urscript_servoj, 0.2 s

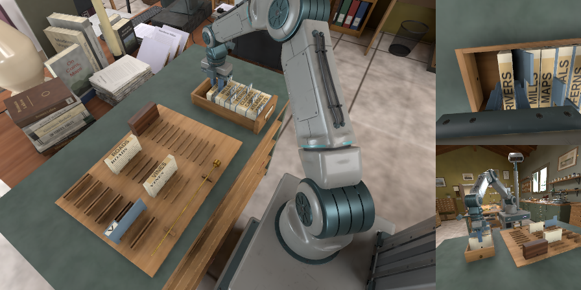R joints 50 50 22 79 -21 55 -111, 548 -366 72, 0 0 -100, -100 3 0, 20. Torso joints 565. Base. Camera 156 260 697, 32 -50 -81, -86 -52 -2
servoj([0.8761, 0.8813, 0.3884, 1.3802, -0.3740, 0.9516, -1.9368])
rq_move(209)
set_torso([0.565])
set_base([0.000, 0.000, 0.0000])

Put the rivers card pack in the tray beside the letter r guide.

servoj([0.8837, 0.8732, 0.3888, 1.3988, -0.3731, 0.9427, -1.9382])
rq_move(255)
set_base([0.000, 0.000, 0.0003])
